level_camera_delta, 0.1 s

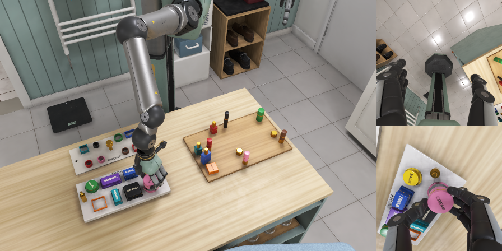R -133 1052 678, 0 100 0, 84 0 -54, 46, tips 0 -30 144, 23 25 146, 0 34 147, -23 25 146. L 441 807 1397, 0 100 0, -23 0 -97, 126, tips 0 76 145, 23 -74 147, 0 -74 147, -23 -74 147. Base. Camera 1122, 0 75 66, 100 0 0

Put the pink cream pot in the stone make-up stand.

R501506501499500500485t500512497i500497499m500485497r500498499 L500500501500500500500 B500500500
